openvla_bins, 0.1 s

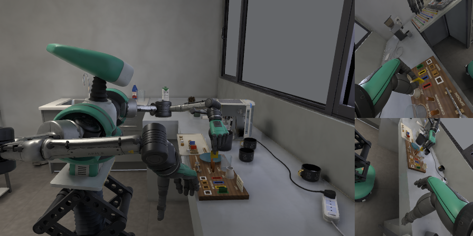R -12 213 584, -1 97 25, 45 -22 87, 96, tips 15 -12 123, 21 106 124, 4 106 125, -13 107 122, -28 104 102. L 166 147 1022, -1 98 18, -12 -18 98, 0, tips 15 -37 124, 16 -54 126, 7 -45 63, -10 -42 56, -22 -42 51. Base. Camera 1395, 1 -97 -25

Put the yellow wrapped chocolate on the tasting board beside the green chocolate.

128 128 128 128 128 128 255 128 128 128 128 128 128 128 128 128 128 128 128 128 128 128 131 133 112 128 128 128 0 128 128 128 128 128 128 128 128 128 128 128 128 128 128 128 128 128 128
